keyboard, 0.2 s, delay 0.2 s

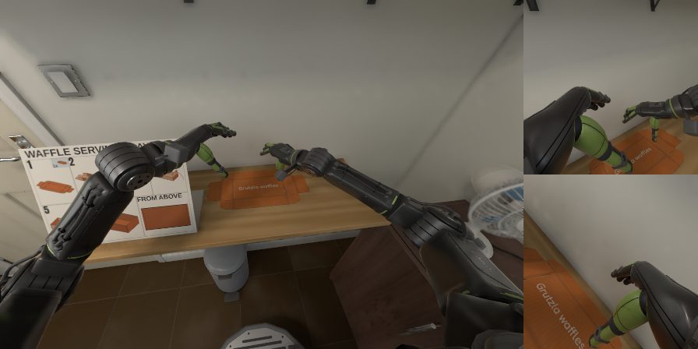R 36 419 518, -25 89 39, -51 -46 73, 96, tips 15 -12 123, 21 106 124, 4 106 125, -13 107 122, -28 104 102. L -90 268 382, 58 73 37, -10 52 -85, 96, tips 15 12 123, 21 -106 124, 4 -106 125, -13 -107 122, -28 -104 102. Base. Head -7 42. Camera 525, 0 67 74, 100 0 0

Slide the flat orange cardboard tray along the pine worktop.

R> a1 f5 w2 l1 L> d6 f33 w33 i2 q2 j6
